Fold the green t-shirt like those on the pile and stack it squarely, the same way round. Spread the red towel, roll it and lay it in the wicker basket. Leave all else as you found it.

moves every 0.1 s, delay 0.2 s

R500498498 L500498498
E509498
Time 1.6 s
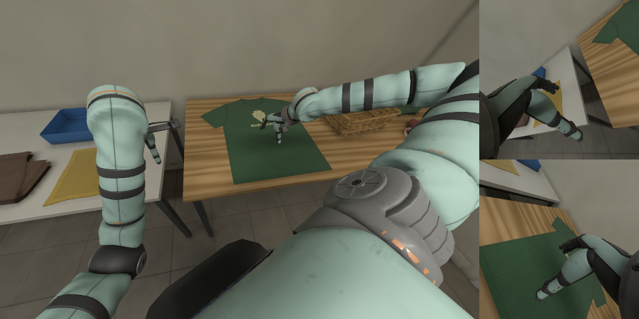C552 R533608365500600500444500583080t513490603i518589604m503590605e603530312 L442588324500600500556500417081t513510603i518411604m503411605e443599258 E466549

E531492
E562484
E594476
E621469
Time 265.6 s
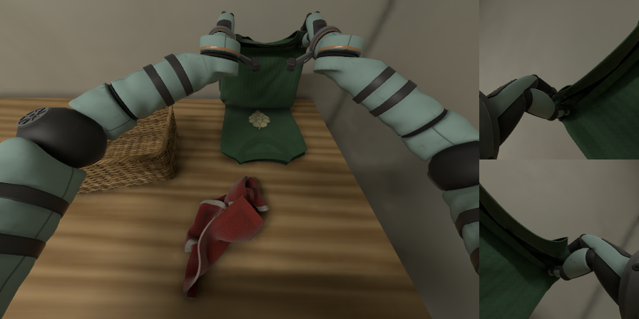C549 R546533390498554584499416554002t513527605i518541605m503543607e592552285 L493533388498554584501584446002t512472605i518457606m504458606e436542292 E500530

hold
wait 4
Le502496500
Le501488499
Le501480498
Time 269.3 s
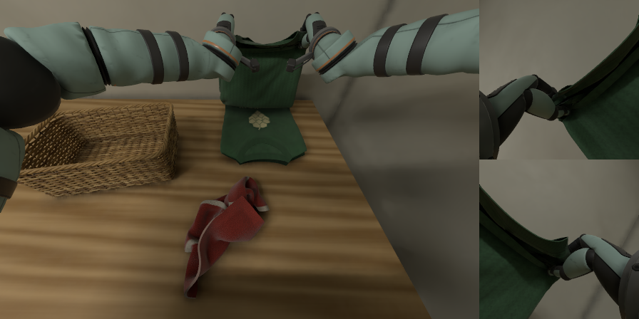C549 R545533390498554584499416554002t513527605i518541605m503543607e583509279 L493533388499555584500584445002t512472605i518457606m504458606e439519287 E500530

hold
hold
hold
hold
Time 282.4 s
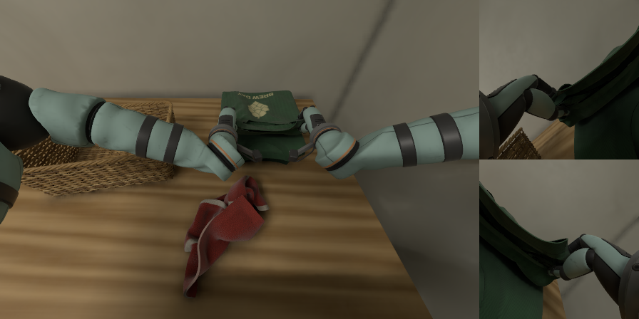C549 R546577349499573568499432573002t513527606i518541605m503542607e601518273 L494576348498573568502568427002t512472605i518458606m504458606e427530289 E500530

Re472479503
hold
L500498499
hold
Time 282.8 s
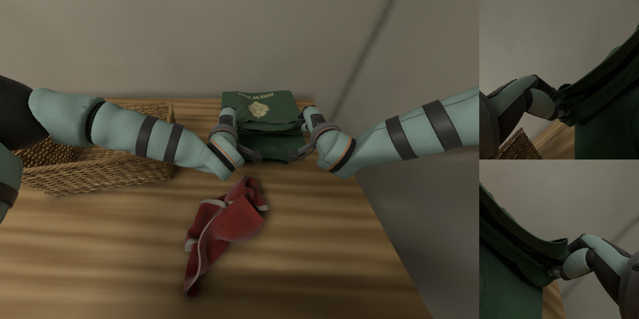C549 R546576349499573568498432573002t513527606i518541605m503542607e591507273 L494576348498573568502568427002t512472605i518458606m504458606e428529289 E500530

hold
hold
hold
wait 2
R500502496 L500502496
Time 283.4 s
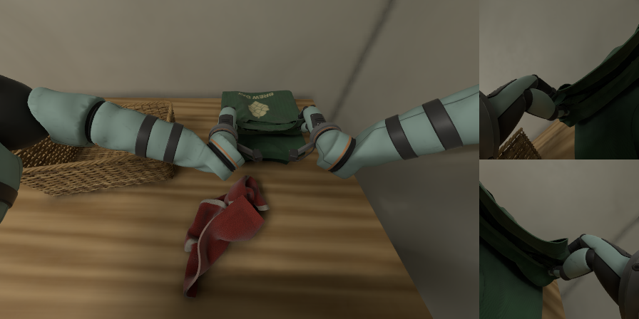C549 R546576349499573568499432573002t513527606i518541605m503542607e590506273 L494576348499573568502568427002t512472605i518458606m504458606e428529289 E500530

R500506494 L500507494
R500511491e507515506 L500512491
R500515489499500500500e512520506 L499515489499501500500
R500517488e513523506 L500517489
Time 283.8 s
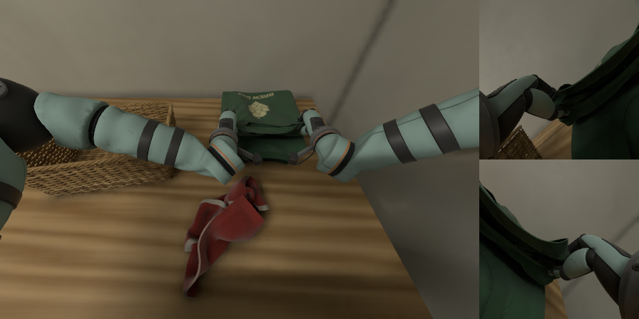C549 R546579347499573568498432573002t513527606i518541605m503542607e590507274 L494579346498573568502568427002t512472605i518458606m504458606e428531289 E500530

R500516488e511524506 L500517489
R500513491e508520505 L500513490499500500500
R500509493e504515504 L500509492
R500506495 L500506495e499510501
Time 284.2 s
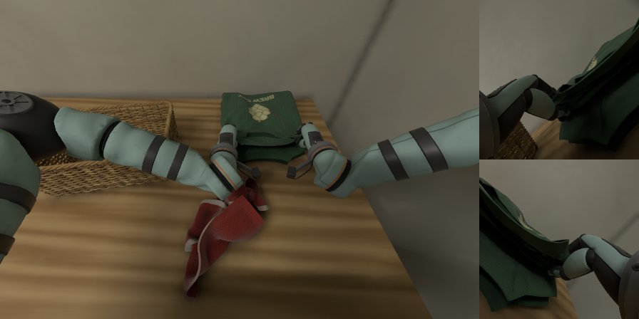C549 R546586343499574567499433574002t513527606i518541605m503542607e596517276 L494587342499574568501568426002t512472605i518458606m504458606e428536291 E500530

hold
Li496527484
hold
L499503501
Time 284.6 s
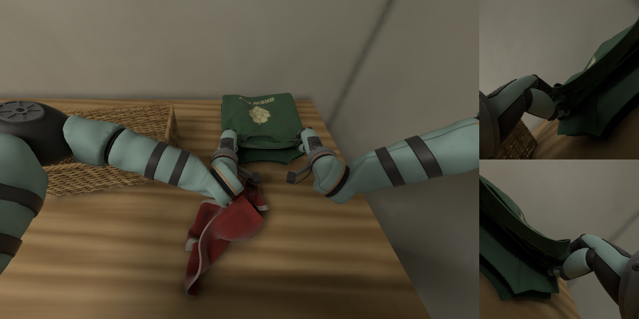C549 R546588343499573568499432573002t513527606i518541605m503543606e598520278 L495588342499573568501568427002t512472605i518457606m504458606e428539292 E500530

hold
R500503500
Rt505540479 Lt505461479
R500499500t504536483i497479489m501488493e503502499 L499498500t504465483i497522488m500510494
R500492500t502519493i499496497m500500497e508500495 L499491500t502482493i499504498m500498498
R500490500t500498499i500513501m500513499e508501495 L500489500t500503499i500489500m498485500
R499492499t500492499i500518500e503500498 Lt500509499i500484500m498486500
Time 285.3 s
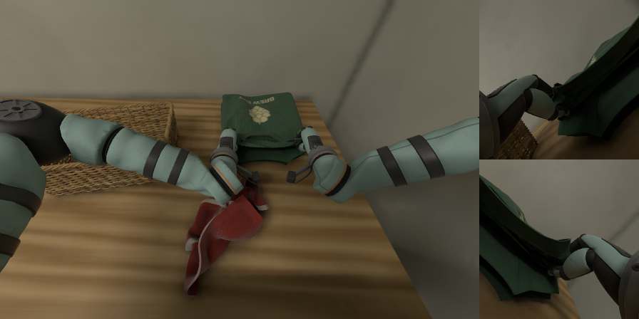C549 R546587342499574568499432574003t513526606i518541605m504543606e598520277 L494587341499574567501567426002t513472605i518457606m506458606e428539291 E500530

Rt500489499i499518499m500515499 Lt500512499i500484498m498485499
Ri499511499m500509500 Lm499493500
Rt500497500i500503500m500504500 Lt500503500i500497500
R500499499
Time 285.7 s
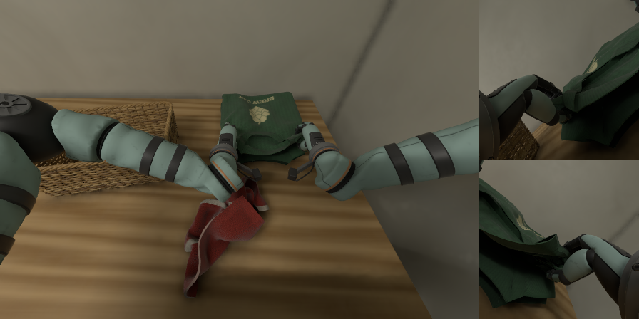C549 R546585342499574567499433574026t513520604i518560605m503558605e601520275 L494585341499574567501567426026t512480604i518441605m503441605e427537291 E500530

R500499499t500501500i500498500 Lm500501500 B497500500
Rt500501500 B485500500
Ri500499500 Lt500499500 B470501500
B459501501
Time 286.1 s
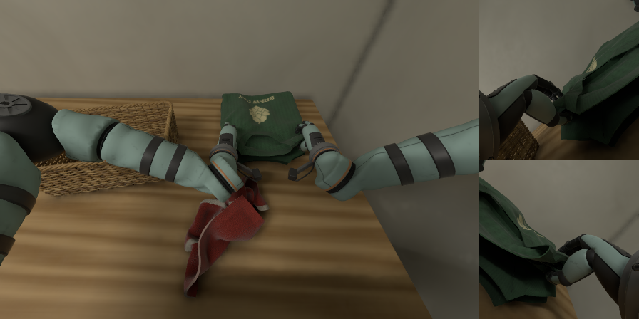C550 R546586341499574567499433574029t513518604i518560605m503560605e601520274 L494586341499575567501567426029t512482604i518440605m503440605e427536290 E500530

B457501501
B464500500
B479500500
hold
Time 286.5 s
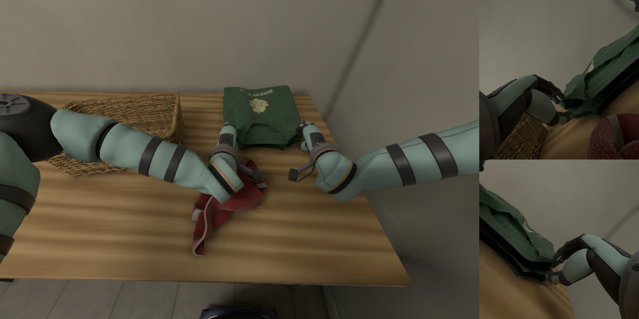C549 R546584342499574568499432574028t513519604i518560605m503560605e601521278 L494584341499574568501568426028t512481604i518440605m503440605e427537294 E500530

hold
hold
hold
hold
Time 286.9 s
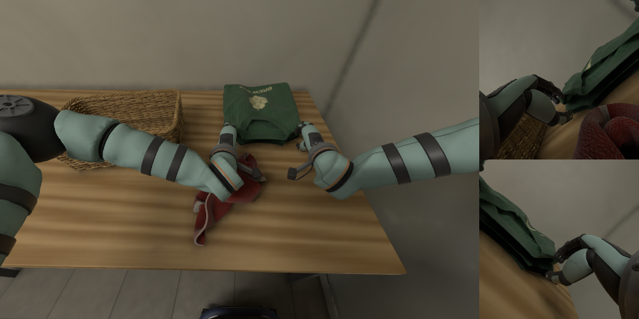C549 R546586342499575567498433575028t513519604i518560605m503560605e600520274 L494586341499575566501566425028t512481604i518440605m503440605e427537290 E500530

hold
hold
hold
hold
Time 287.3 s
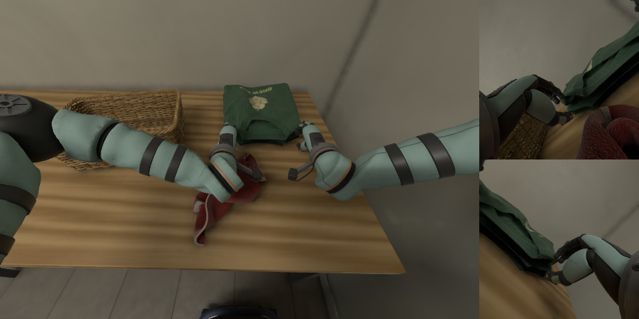C549 R546585342499574567499433574028t513519604i518560605m503560605e601520275 L494585341499574567501567426028t512481604i518440605m503440605e427537291 E500530

hold
hold
hold
hold
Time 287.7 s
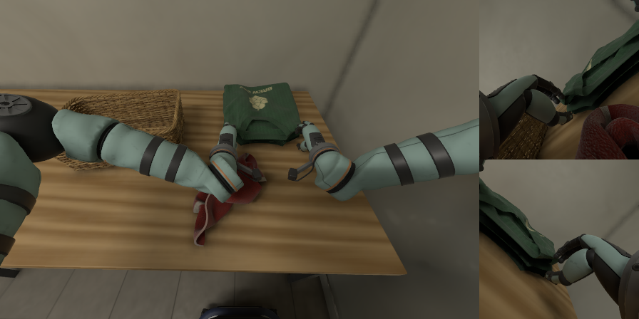C549 R546585342499574567499433574028t513519604i518560605m503560605e601520275 L494585341499574567501567426028t512481604i518440605m503440605e427537290 E500530

R494495500t500496500i500504500m500504500e500503502 L498495500t500504500i500497500m500496500
R489490501499500500500t500491500i500509500m500508500e501505502 L495490500499500500500t500509500i500492500m500492500
R486484502t500492500i500508500e500505502 L490483499
R484477502499500500500e497497501 L486477499499500500500
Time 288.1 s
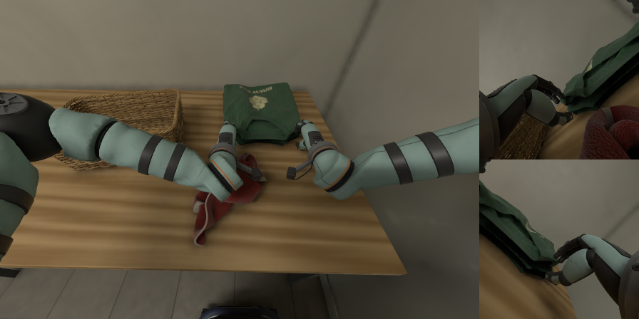C549 R545584342499574567499433574032t513517604i518562605m503562605e601521275 L494584341499575567501567425032t512482604i518438605m503438605e427536290 E500530

R484474502496500500500 L485475499496500500500
R485473502494500500500 L484472499494500500500
R488474501493500500500 L483473497493500500500
R490474501492500500500 L483474497492500500500
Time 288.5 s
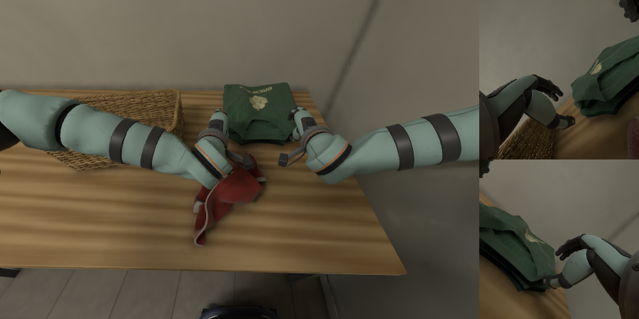C549 R538575343499578563499437578044t513511604i518568605m503568605e600519274 L488575341499578563501563423044t512489604i518432605m503432605e421529287 E500530

R491474501493500500500 L483475497493499500500e483481486
R492474501494500500500e495490497 L483474497494499500500e484482485
R493474500494500500500e492484494 L483474496494500500500e484485485
R493476500495500500500 L484477496494500500500
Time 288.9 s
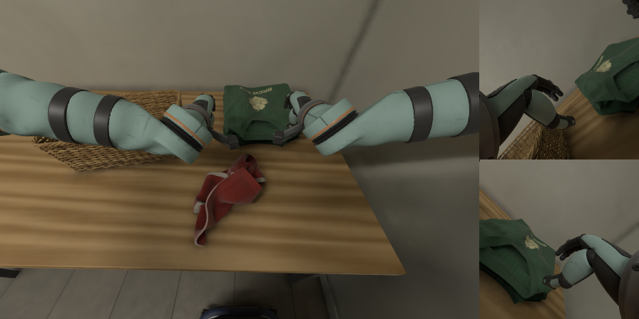C549 R534565345499584554499446584045t513511604i518568605m503568605e597511272 L481565340499584554502555416045t512489604i518432605m503432605e412521281 E500530

R494478501496500500500 L486479497496500500500
R496485500497500500500 L491485497497500500500
R498492499 L496492498
hold
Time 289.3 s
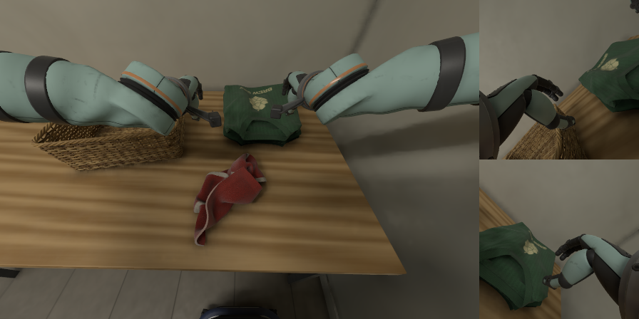C549 R531556345499588547499452588045t513511604i518568605m503568605e595504269 L474556339499588548501548412045t512489604i518432605m503432605e405515274 E500530

hold
hold
R500498499
hold
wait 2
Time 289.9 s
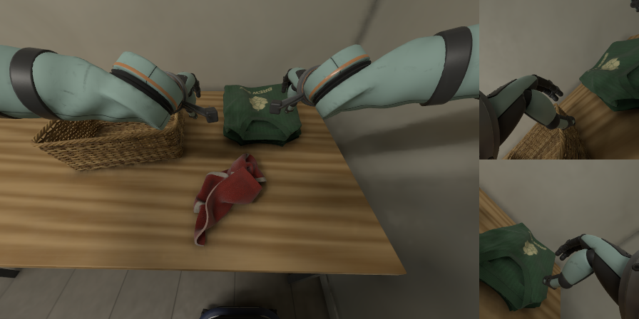C549 R531554345499588547499453588045t513511604i518568605m503568605e595503269 L474555339499588547501547412045t512489604i518432605m503432605e404514273 E500530

B498503500
B491511500
B482521500
B474532499
B468540499
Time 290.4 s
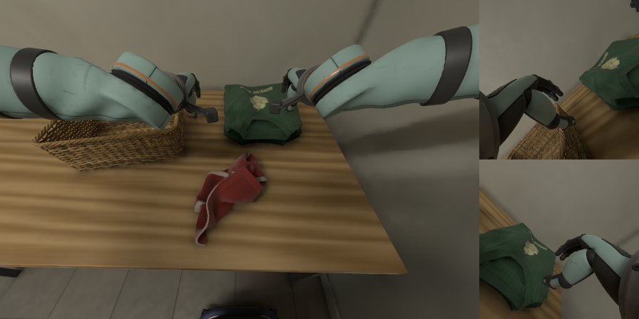C549 R531555345499588547499453588045t513511604i518568605m503568605e593503267 L473555338499588547501547412045t512489604i518432605m503432605e403514272 E500530

B464544500
B463545500
B465543499
B470538499
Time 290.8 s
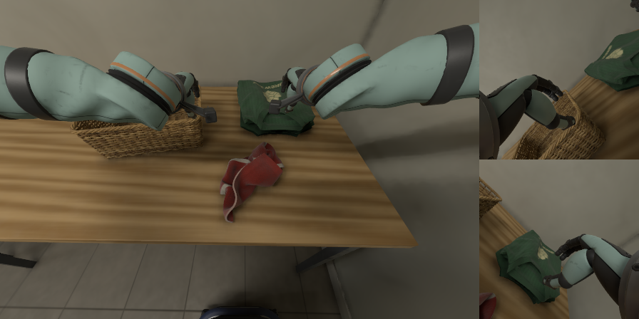C549 R531554344499588547498453588045t513511604i518568605m503568605e594503269 L473554338499588547502547412045t512489604i518432605m503432605e404514273 E500530

B476529500
B484519500
B493509500
hold
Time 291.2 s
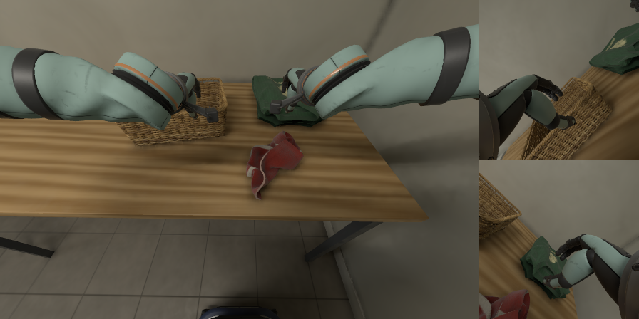C549 R531554345499588547498453588045t513511604i518568605m503568605e596504270 L474555339500588547502547412045t512489604i518432605m503432605e405514274 E500530

hold
hold
hold
hold
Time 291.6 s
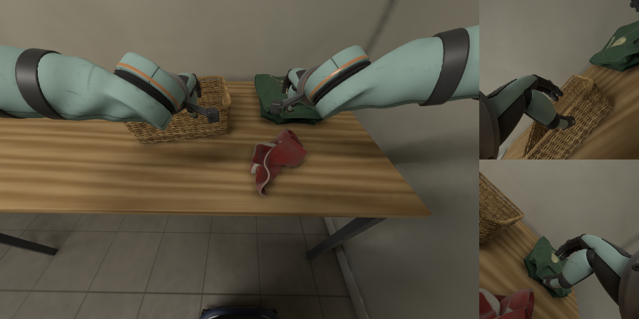C549 R531555345499588547499453588045t513511604i518568605m503568605e594504269 L474555339499588547501547412045t512489604i518432605m503432605e404514273 E500530

hold
hold
hold
hold
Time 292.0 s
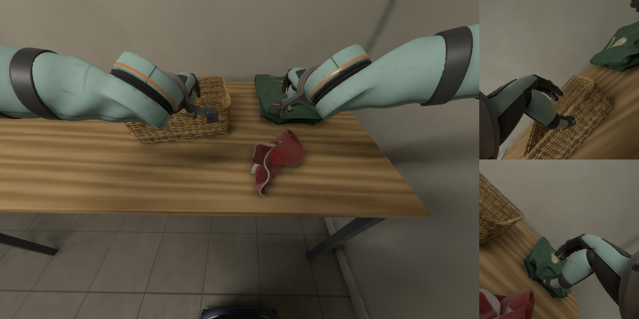C549 R531554345499588547499453588045t513511604i518568605m503568605e595503269 L474555339499588547501547412045t512489604i518432605m503432605e404514273 E500530

hold
R500493497e503505503 L500493497e499504502
R500484497501500500500e507506504 L500485497501500500500e498504502
R500477497e507502504 L500477497e498499500
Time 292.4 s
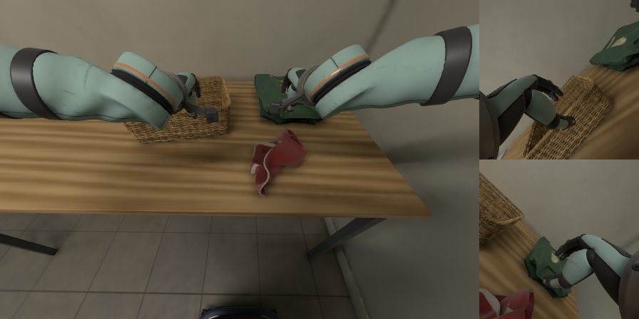C549 R531554345499588547499453588045t513511604i518568605m503568605e594503269 L474555339499588547501547412045t512489604i518432605m503432605e404514273 E500530

R500473497e505498502 L500472497501500500500e499494499
R500473497e504498501 L500472497e500494499
R500478499e502498501 L500479499e501496499
R500484501e500496501 L500485501e502494499
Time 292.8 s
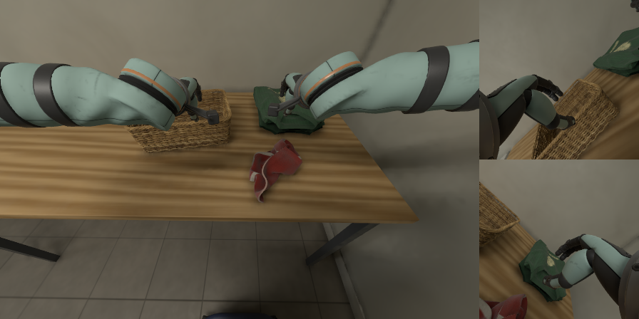C547 R531554349499588548499452588045t513511604i518568605m503568605e598513274 L474555343499588548501548412045t512489604i518432605m503432605e403522278 E500530

R500484500501500500500e500494500 L500484500e502493498
R500480499e500492499 L500479499e502491497
R500478498e499492499 L500478498e502491497
R500482498e499495500 L500482498e503494498
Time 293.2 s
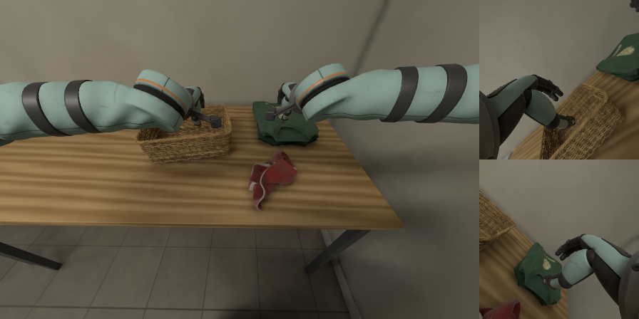C544 R531557356499588548499452588045t513511604i518568605m503568605e598521280 L474557349499588548501548412045t512489604i518432605m503432605e403529282 E500530

R500483500e498497500 L500483500e503495498
R500482502499500500500e498498500 L500482501e504495498
R500485501e498502501 L500485501499500500500e504500498
R500491500e499508502 L500491500e504506500
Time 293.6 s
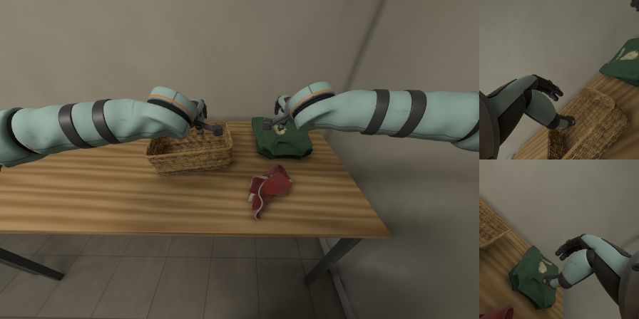C541 R531560363499588548499452588045t513511604i518568605m503568605e598530286 L474561357499588548501548412045t512489604i518432605m503432605e404537288 E500530

R500498500e499514503 L500497500e503512501
R500501500500500500500e499512503 Le502511502
hold
L500498499
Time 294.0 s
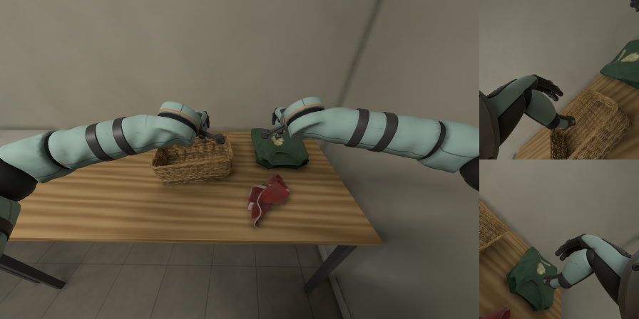C539 R531566368499588547499453588045t513511604i518568605m503568605e598541292 L474566362499588547501547412045t512489604i518432605m503432605e405548293 E500530

hold
B500501499
R500497498 B498507494
B495517485
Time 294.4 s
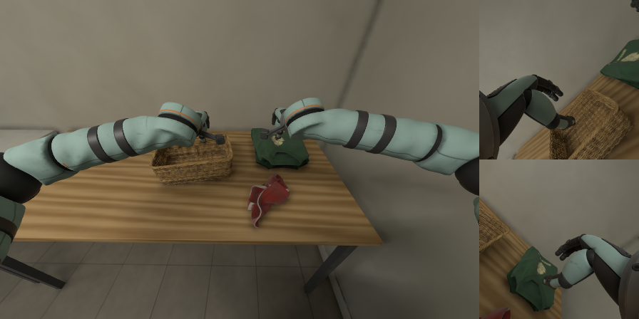C539 R531566368499588547499453588045t513511604i518568605m503568605e598542291 L474566362499588547501547412045t512489604i518432605m503432605e405549292 E500530

B493529474
B491540465
B489549458
B487555452
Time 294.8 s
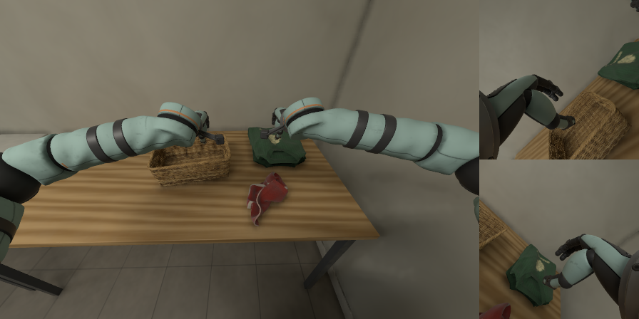C539 R530566368499588547499453588045t513511604i518568605m503568605e596541291 L473566362499588547501547412045t512489604i518432605m503432605e402548292 E500530

B487559448
B487562446
B487562445
B487559448
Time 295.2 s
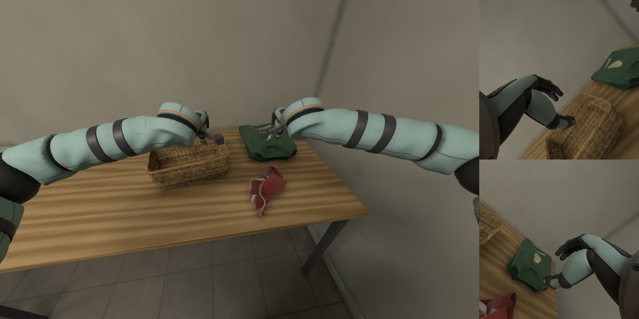C539 R531565368499588547499453588045t513511604i518568605m503568605e598542292 L473566362499588547501547412045t512489604i518432605m503432605e405549293 E500530

B488554452
B489547458
B491539465
B493529475
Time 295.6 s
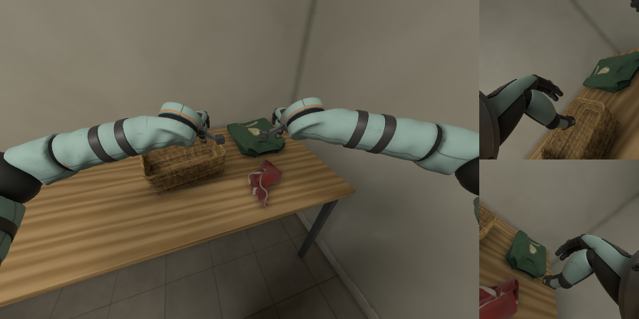C539 R531565368500588547499453588045t513511604i518568605m503568605e599542292 L474566362499588547502547412045t512489604i518432605m503432605e406549293 E500530

B496518485
B498507494
hold
hold
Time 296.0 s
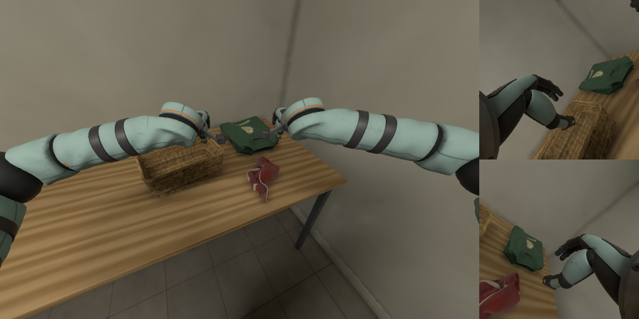C539 R531565368500588547499453588045t513511604i518568605m503568605e600542292 L474566362500588547501547412045t512489604i518432605m503432605e407549293 E500530

hold
hold
R497498498
R498501498499501500500 L496498497t500506500i500494500m500494500
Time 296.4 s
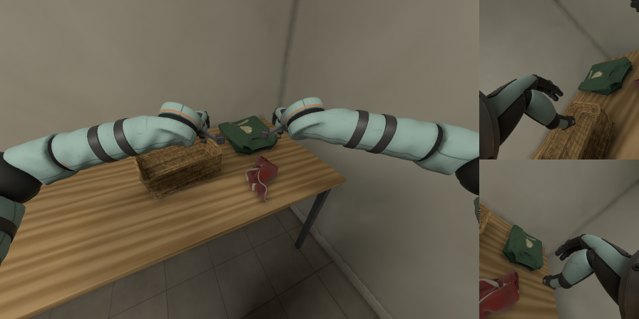C539 R531566368499588547499453588045t513511604i518568605m503568605e597542291 L473566362499588547501547412045t512489604i518432605m503432605e404548292 E500530

R500505498498503501500 L495498496t500508500i500492500m500492500
R500511497497506502500 L491499495500501500500
R498517496496509503500 L485499493
R496520495494511503500 L481498491500501500500
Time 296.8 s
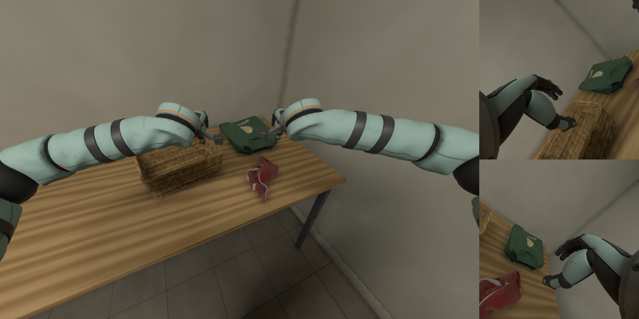C539 R531567368500589546501454589045t513511604i518568605m503568605e597542292 L473566361499588547501547412054t512494604i518427605m503428605e404548292 E500530

R496522495493512504500 L479498490500502500500
R496523495493513504500 L479498490500502500500
R497523495493513504500 L481498490
R497522495493513504500 L483498491500501500500
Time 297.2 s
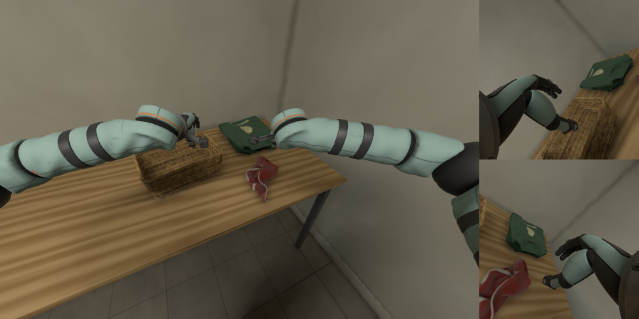C539 R530577366501593538517462591045t513511604i518568605m503568605e593545295 L465566358500588547499547412060t512497604i518424605m503425605e396548286 E500530

R498522496492513504500 L483499491500502500500
R499521496492513504500 L484499491499502500500
R499519496493513504500 L485498492499502500500
R499518496493512504500e486504505 L486498493
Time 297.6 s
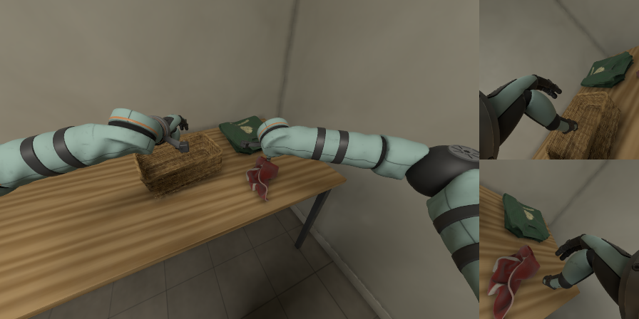C539 R528588364502596526538475589045t513511604i518568605m503568605e586549298 L456566355502588548497548412060t512497604i518424605m503425605e388548279 E500530

R500519496493512504500 L487498492500501500500
R501525495494513502500 L485499490500503500500
R501531493494514501500 L482498489500504500500
R501533493494514501500 L481498489500504500500
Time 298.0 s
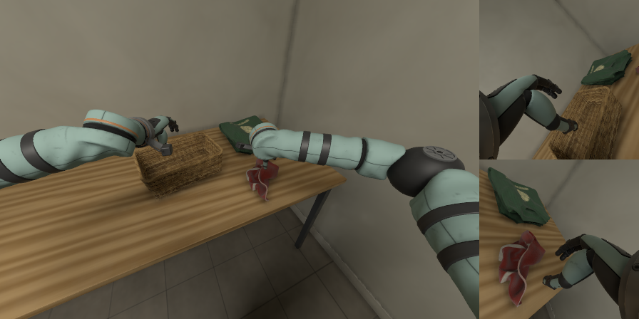C539 R528597363500599515556487582045t513511604i518568605m503568605e581551300 L450565351503588547495547412060t512497604i518424605m503425605e383546273 E500530

R501530493494513501500 L482498490500503500500
R502526494494512501500 L486498492500503500500
R502520495496511501500 L491498494500503500500
R502513496497508501500 L495499496500502500500
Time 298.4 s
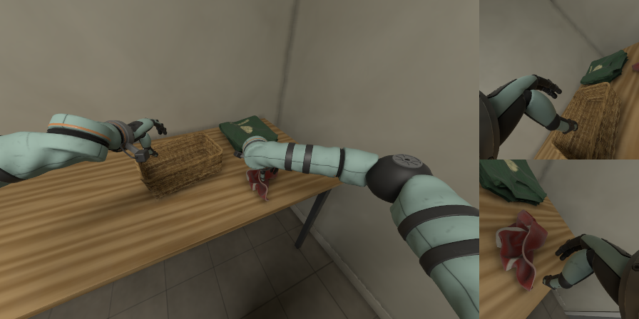C539 R528612360501600506572496569045t513511604i518568605m503568605e574557302 L442565347506588547490547412060t512497604i518424605m503425605e377544262 E500530

R502507497498504500500 L497499497500501500500
R502503498
L501498499
hold
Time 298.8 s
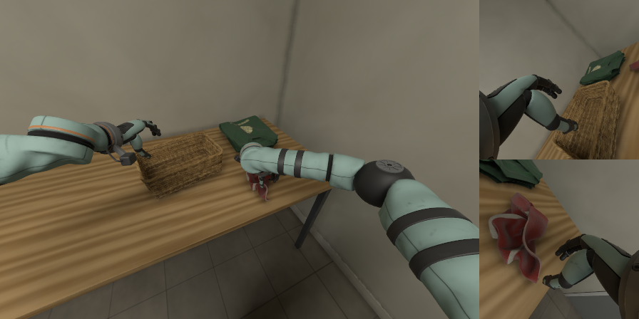C539 R528619359500600500580500560045t513511604i518568605m503568605e570560302 L438566346507588547487547413060t512497604i518424605m503425605e375543257 E500530

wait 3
R502498498
L502498499
R502499499
hold
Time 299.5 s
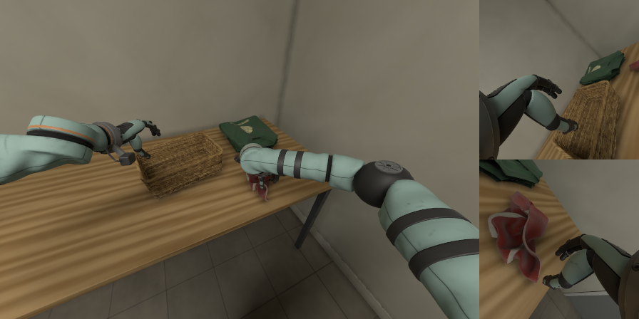C539 R529619358501600500580499560045t513511604i518568605m503568605e571561302 L438566346507588547488547413060t512497604i518424605m503425605e375543257 E500530

hold
hold
R501500498
R501503498
R500508498500501500500
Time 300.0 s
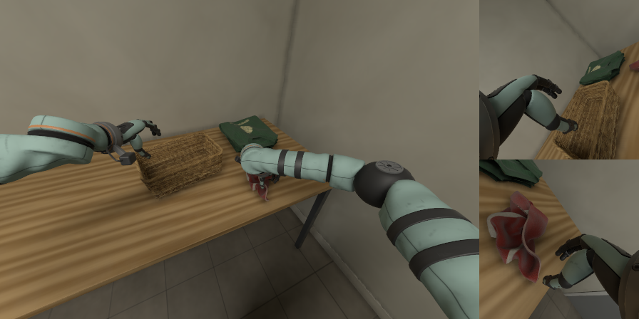C539 R529619358501600500580499560045t513511604i518568605m503568605e571561302 L439566346507588547488547413060t512497604i518424605m503425605e375543257 E500530

R500513498
R500516498
R500519497500500501500
R500520498
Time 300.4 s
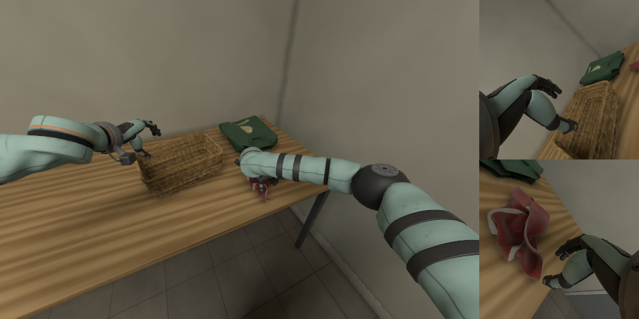C539 R529623358501600500580499559045t513511604i518568605m503568605e570563302 L439566346507588547488547413060t512497604i518424605m503425605e375543257 E500530

R501519499
R501517498
R501515498
R501510499
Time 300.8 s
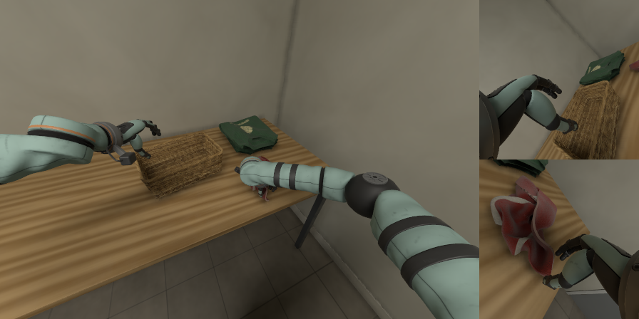C539 R528632358500600500581500559045t513511604i518568605m503568605e568569301 L439565346507588547488547413060t512497604i518424605m503425605e375543257 E500530

R501505499
hold
hold
hold
